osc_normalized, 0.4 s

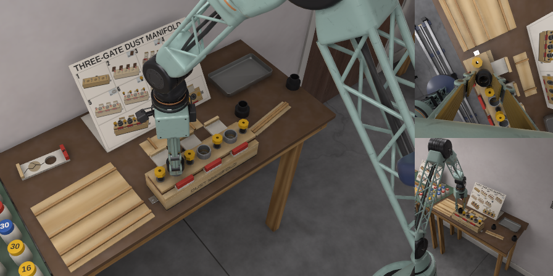R 702 184 135, 0 0 -100, 86 -51 0, 50. Camera 69 573 1117, 50 -40 -77, -61 -79 1

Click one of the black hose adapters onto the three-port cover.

[0.002, 0.003, -0.095, 0.000, 0.000, 0.000, 0.53]
